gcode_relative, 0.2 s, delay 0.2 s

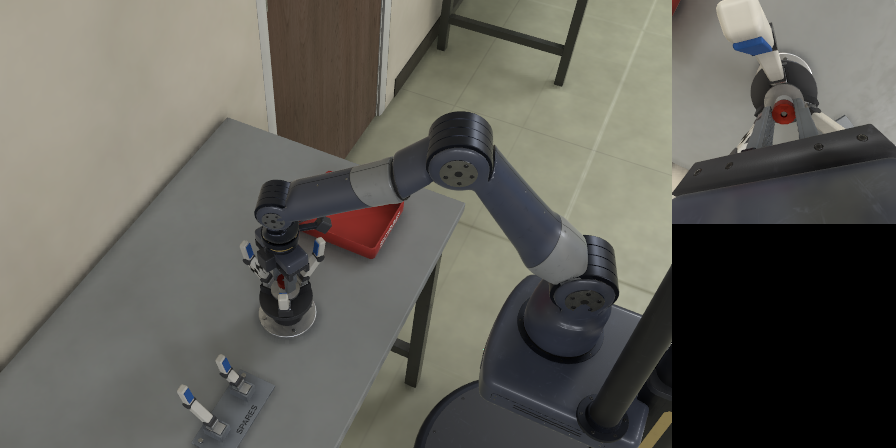R 571 176 123, 0 0 -100, -91 42 0, 29. Camera 91 885 1315, 29 -57 -77, -89 -46 0

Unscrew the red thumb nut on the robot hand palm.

G91 G1 X0.0 Y0.0 Z0.0 A0.0 B0.0 C22.9 S0.0
